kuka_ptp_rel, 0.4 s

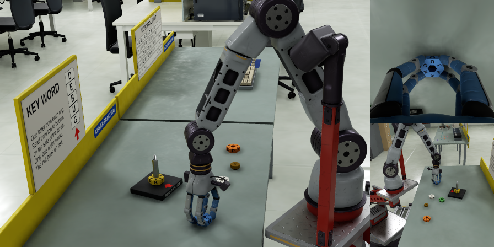R joints -48 21 133 0 26 -50, 553 287 17, 0 -1 -100, -14 99 -1, 26, tips 19 -20 147, 18 21 147, -18 21 146, -18 -21 146. Torso joints 388. Base. Camera -368 1360 883, 62 -69 -38, -75 -66 -5

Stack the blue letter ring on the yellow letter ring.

PTP_REL {A1 2.94, A2 -4.07, A3 -3.54, A4 0.04, A5 7.64, A6 -3.55}
GRIP(11.1)
